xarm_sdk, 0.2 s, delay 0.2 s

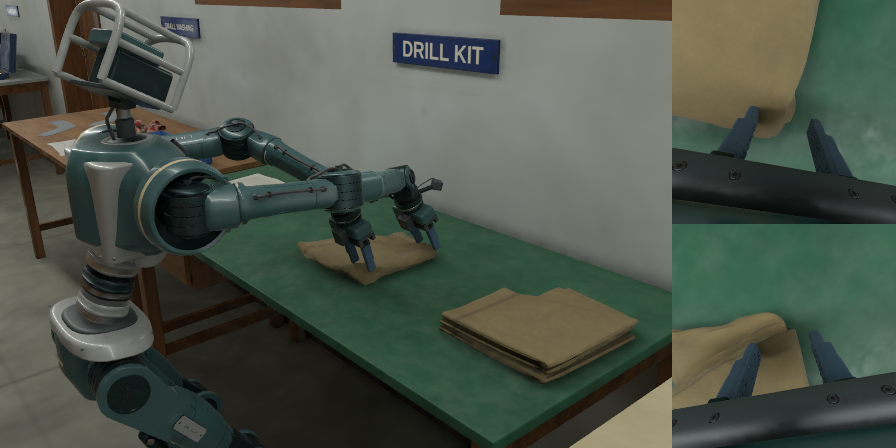R 713 -161 853, 44 0 -90, 0 -100 0, 55. L 499 -164 859, 30 0 -95, -1 -100 0, 55. Base. Camera -416 -1358 1519, 54 77 -35, 81 -59 -4
right.set_servo_cartesian([713.0, -161.3, 852.9, 179.8, -26.4, 0.0])
right.set_gripper_position(428)
left.set_servo_cartesian([498.7, -163.9, 858.6, 179.9, -17.6, -0.5])
left.set_gripper_position(424)
base.move(0.0, 0.0, 0.0)

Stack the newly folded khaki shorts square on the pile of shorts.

right.set_servo_cartesian([714.2, -160.6, 825.2, 179.8, -26.5, 0.0])
left.set_servo_cartesian([500.6, -163.4, 828.0, 179.9, -17.7, -0.4])
base.move(0.2, 0.3, 0.0)
